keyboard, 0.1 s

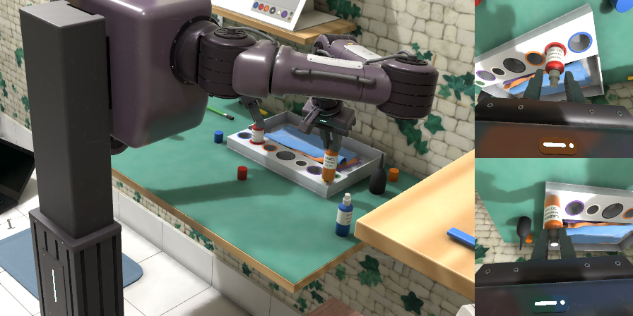R 257 709 1400, 23 90 36, -83 0 55, 16. L 92 750 1605, 40 91 11, -26 0 97, 34. Base. Camera 852, 2 48 88, 100 -5 0

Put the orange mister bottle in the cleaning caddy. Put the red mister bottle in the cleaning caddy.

R> a2 w2 x16 L> a1 r6
